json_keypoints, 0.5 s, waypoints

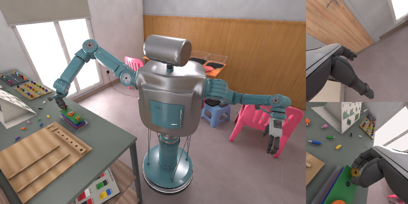R 239 -694 83, 0 0 -100, -38 -92 0, 20, tips 8 29 123, 25 63 124, 7 67 125. L 145 540 49, 0 0 -100, -100 0 0, 96, tips 15 12 123, 21 -106 124, 4 -106 125. Base. Camera 837 151 676, -79 -27 -56, -31 95 -1
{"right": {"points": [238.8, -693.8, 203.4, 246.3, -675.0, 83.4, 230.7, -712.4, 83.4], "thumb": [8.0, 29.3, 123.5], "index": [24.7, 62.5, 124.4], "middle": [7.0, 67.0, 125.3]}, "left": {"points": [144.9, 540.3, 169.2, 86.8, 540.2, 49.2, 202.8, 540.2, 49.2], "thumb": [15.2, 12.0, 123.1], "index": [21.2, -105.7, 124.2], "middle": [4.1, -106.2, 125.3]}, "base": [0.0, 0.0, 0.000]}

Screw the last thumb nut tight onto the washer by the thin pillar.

{"right": {"points": [238.3, -695.2, 203.6, 246.1, -675.3, 83.6, 227.8, -714.2, 83.6], "thumb": [7.9, 28.1, 123.5], "index": [24.8, 63.5, 124.5], "middle": [7.2, 69.0, 125.1]}, "left": {"points": [144.7, 540.3, 169.6, 86.7, 540.3, 49.6, 202.7, 540.3, 49.6]}, "base": [0.0, 0.1, 0.000]}
